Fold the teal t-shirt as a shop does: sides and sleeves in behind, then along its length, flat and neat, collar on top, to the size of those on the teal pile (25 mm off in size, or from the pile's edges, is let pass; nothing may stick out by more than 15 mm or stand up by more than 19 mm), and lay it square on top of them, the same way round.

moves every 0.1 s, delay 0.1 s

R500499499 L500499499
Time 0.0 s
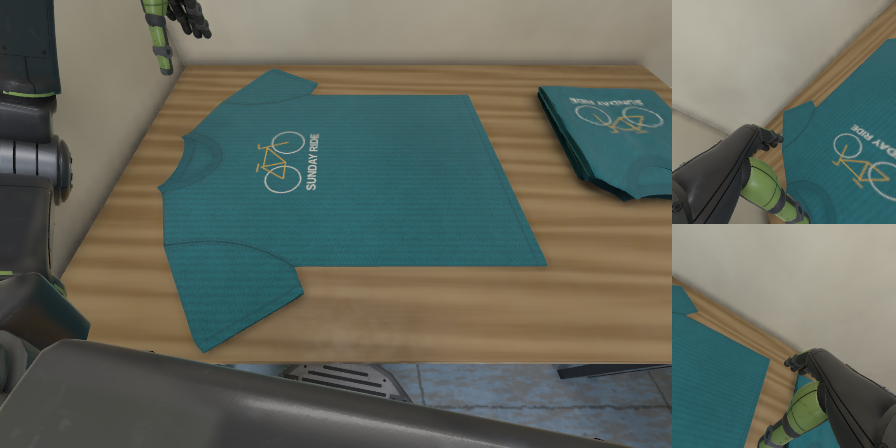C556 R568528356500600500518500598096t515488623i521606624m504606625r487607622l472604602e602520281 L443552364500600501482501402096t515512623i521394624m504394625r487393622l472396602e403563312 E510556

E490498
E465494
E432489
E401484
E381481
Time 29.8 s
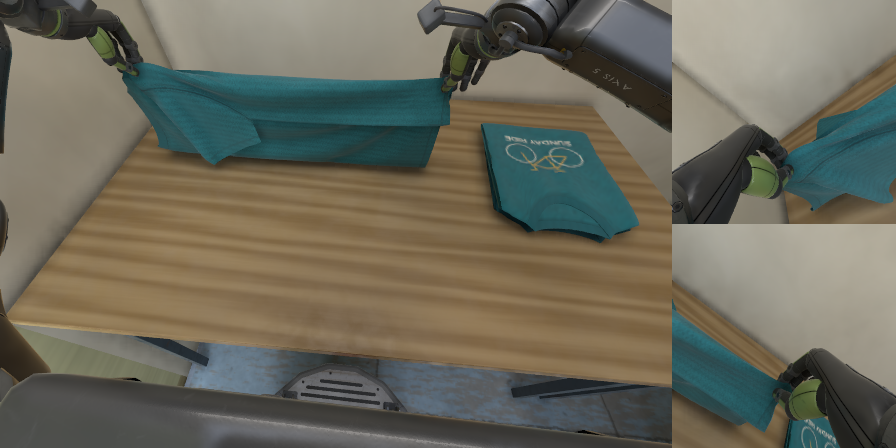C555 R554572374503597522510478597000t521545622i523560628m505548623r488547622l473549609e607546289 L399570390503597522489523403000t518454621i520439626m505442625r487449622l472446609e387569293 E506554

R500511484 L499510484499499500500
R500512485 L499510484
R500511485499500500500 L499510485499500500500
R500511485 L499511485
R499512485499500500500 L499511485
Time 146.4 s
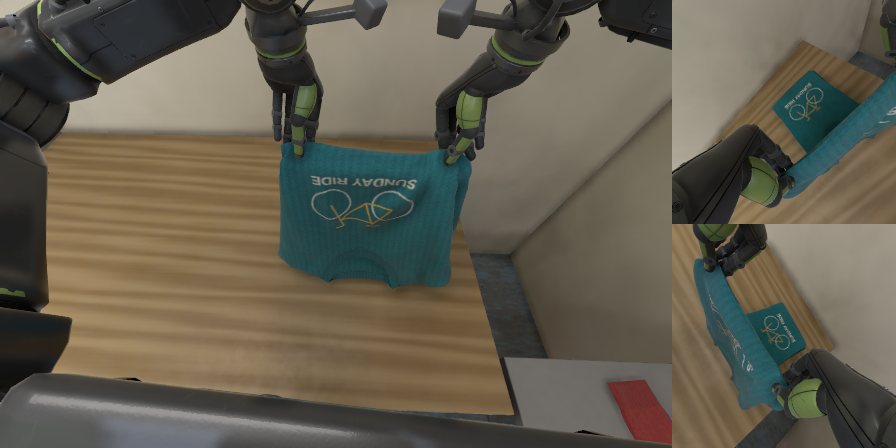C555 R545570325512591461471541586000t527550620i518563626m505550623r488550622l473552609e608522278 L487572335491591459480458411002t513468623i521452625m503451626r487452622l472451610e415538313 E506554

R497483479500500504500 L499483478499500496500
R496483478500500504500 L500483478499500496500
R495485479500500504500 L500485479499500496500
R495487480500500504500 L500487480499500496500
R495489481500500504500 L501489481499500496500
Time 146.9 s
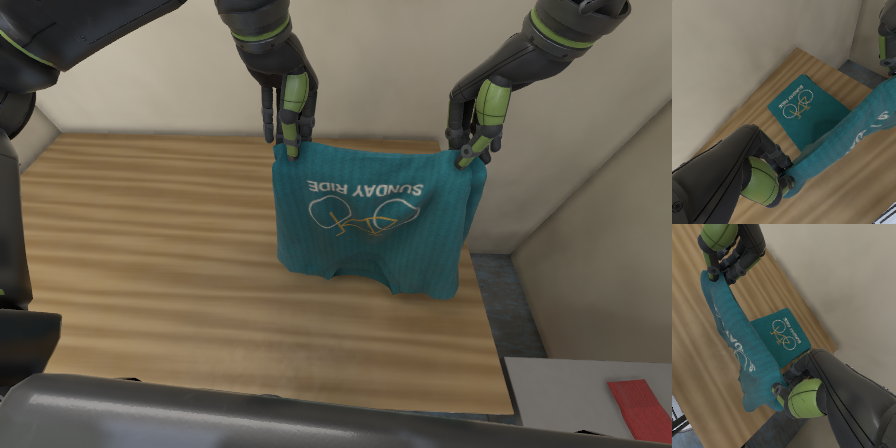C555 R543563315506592461469539587000t527550620i518563626m505550623r488550622l473552609e612521273 L487564325497591458477459412002t513468623i521452625m503451626r487452622l472451610e411536312 E506554

R495491482500500504500 L501491482499500496500
R494493484500500505500 L501493483499500495500
R495496486500500506500e507501491 L501495484499500494500
R494498487501500508500 L502497486499500492500
R493498488501500509500 L503498487499500491500
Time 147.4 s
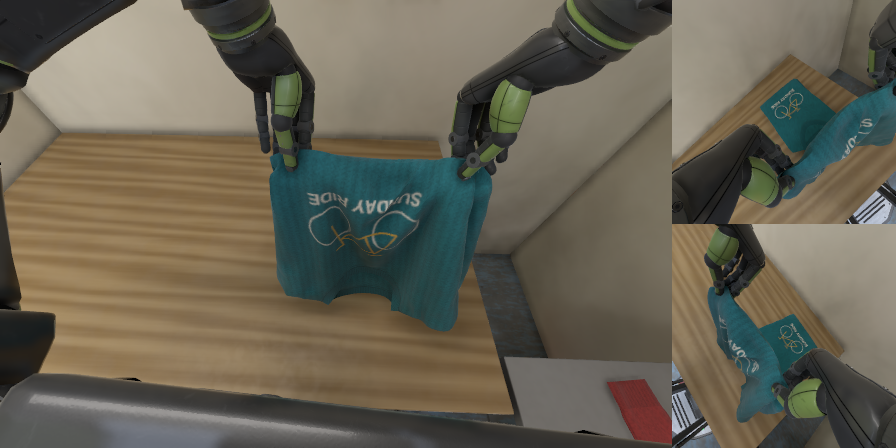C555 R539559306497592462465535587000t527550620i518563626m505550623r488550622l473552609e616522267 L488561315507590457473460412002t513468623i521452625m503451626r487452622l472451610e407536309 E506554

R493498489501500509500 L505498488499500491500
R493498490500500509500 L506498489498500491500
R493499491500500508500 L506498490498500492500
R493499492501500507500 L505499491499500493500
R494499493501500506500 L504499492499500494500
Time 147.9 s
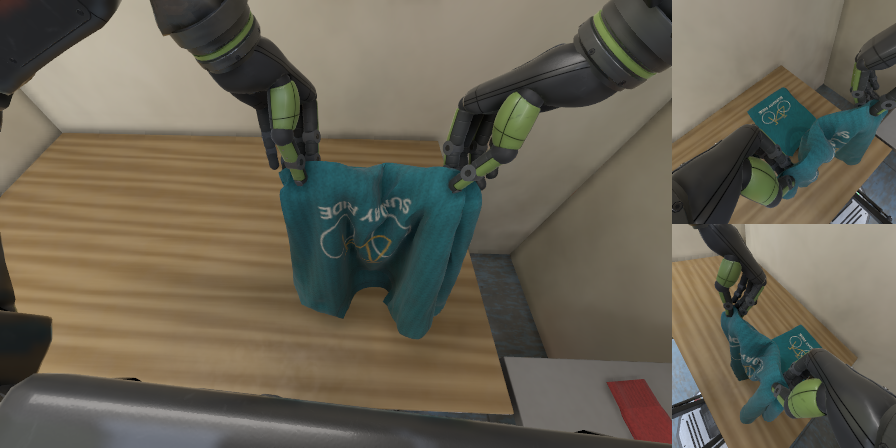C555 R535559301482591463460527587000t527550620i518563626m505550623r488550622l473552609e620526263 L492560310521587455467463413002t513468623i521452625m503451626r487452622l472451610e403540308 E506554

R495499494500500505500 L503499493499500495500
R495499495500500504500 L503499495500500496500
R497499497500500503500 L502499496500500497500
R498499498
hold
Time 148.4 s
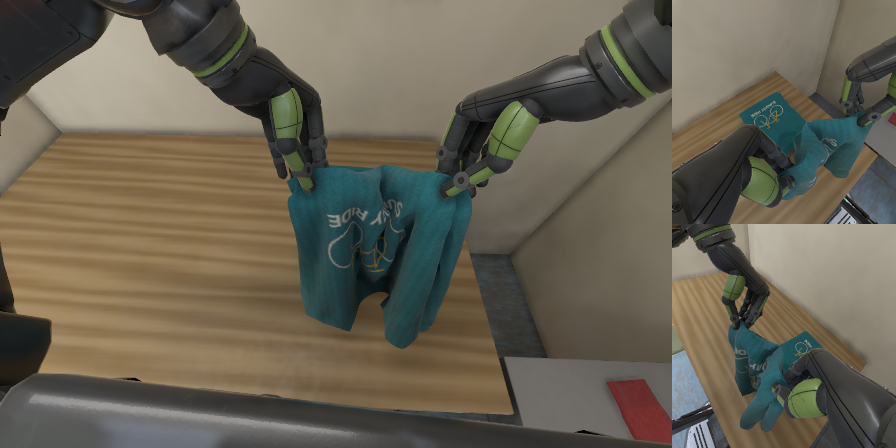C555 R533559299475590464458523588000t527550620i518563626m505550623r488550622l473552609e622528262 L494560307527585454464465413002t513468623i521452625m503451626r487452622l472451610e401541307 E506554

hold
hold
hold
hold
R500500498
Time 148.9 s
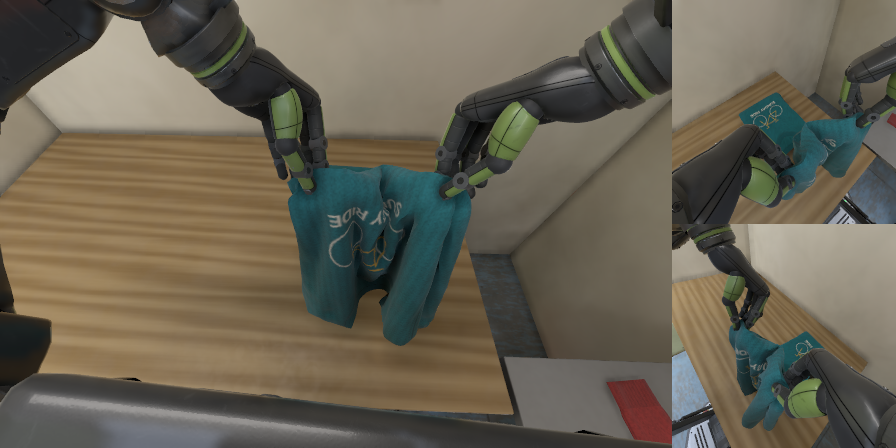C555 R532559299475590464458523588000t527550620i518563626m505549623r488550622l473552609e622528262 L494560307527585454464465413002t513468623i521452625m503451626r487452622l472451610e401541307 E506554

hold
hold
R500499499
hold
hold
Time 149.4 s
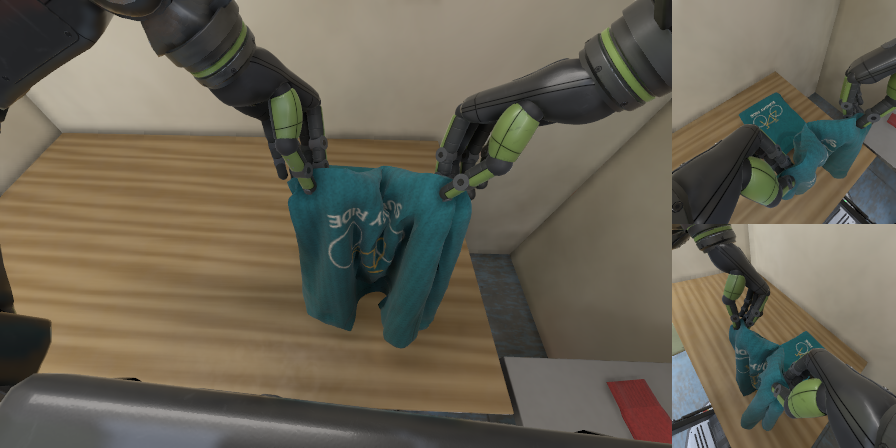C555 R533559299475590464458523588000t527550620i518563626m505550623r488550622l473552609e622528262 L494560307527585454464465413002t513468623i521452625m503451626r487452622l472451610e401541307 E506554

hold
hold
hold
hold
R500499499501500499500
R501499499501501498500 L498499498501500502500
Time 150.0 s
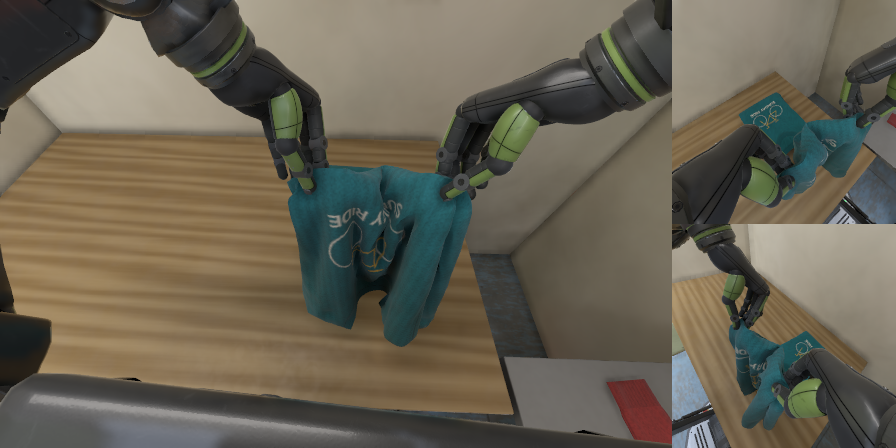C555 R533559299475590464458523588000t527550620i518563626m505550623r488550622l473552609e622528262 L494560307527585454464465413002t513468623i521452625m503451626r487452622l472451610e401541307 E506554

R502498498500501496500 L496499498501500504500
R503498497500501495500 L496499499501500505500
R503498497500502494500 L495499499501500506500
R504499498500502493500 L494498499502500507500
R505499498500501492500 L494498498502500507500
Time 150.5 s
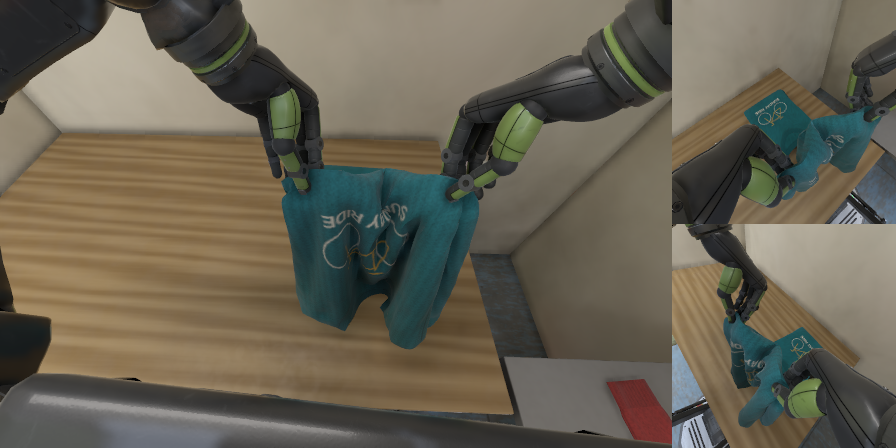C555 R535559299482592465462527589000t527550620i518563626m505550623r488550622l473552609e620525263 L491560307520588456467464413002t513468623i521452625m503451626r487452622l472451610e403538308 E506554

R505498497500501492500 L494499498502500508500
R504498497500502493500 L494499499502500508500
R504499498500502493500e494490501 L495499499502500507500
R504499498500502492500 L495498498502499507500e505489500
R504498497500502492500 L494498498502499508500e504487499
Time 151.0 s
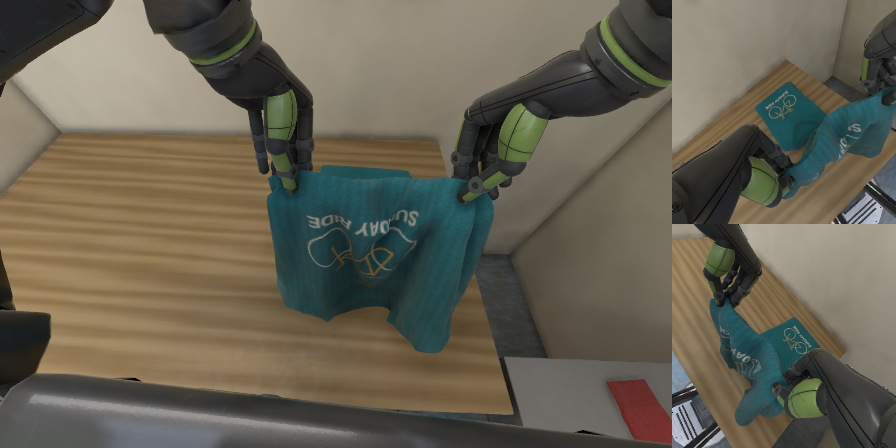C555 R538559298494593465469532590000t527550620i518563626m505550623r488550622l473552609e617520264 L488560307508591460473463411002t513468623i521452625m503451626r487452622l472451610e406533308 E506554

R504498497500502493500 L494499499502500507500e505489499
R504499497500501493500 L494500499502500507500e504489498
R504499498500501493500 L495499499502500507500e504488498
R504499498500501494500 L495498498501500506500e503488497
R502498498500501496500 L496499498501500504500e501491497
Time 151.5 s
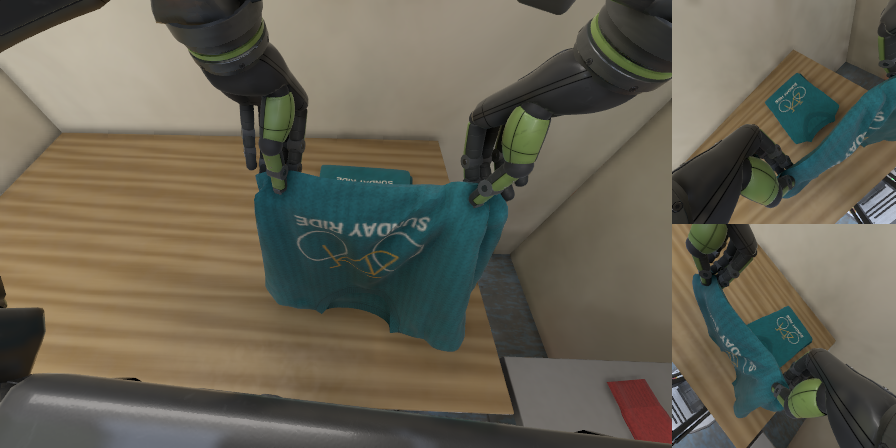C555 R541558297506593464476536590000t527550620i518563626m505550623r488550622l473552609e615516265 L485560307495593463478463410002t513468623i521452625m503451626r487452622l472451610e409526307 E506554

R501499498500501497500 L498499498501500503500e501491497
L499499499
L499499499
R500499499
hold
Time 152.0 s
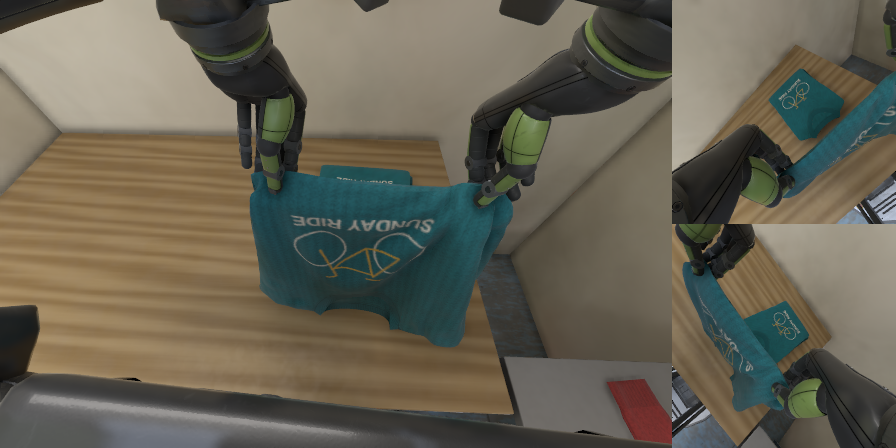C555 R541558297509593464478537590000t527550620i518563626m505550623r488550622l473552609e614516266 L484560307492593464479463409002t513468623i521452625m503451626r487452622l472451610e409524306 E506554

hold
B499504500
B497511501
B494521502
B491531503
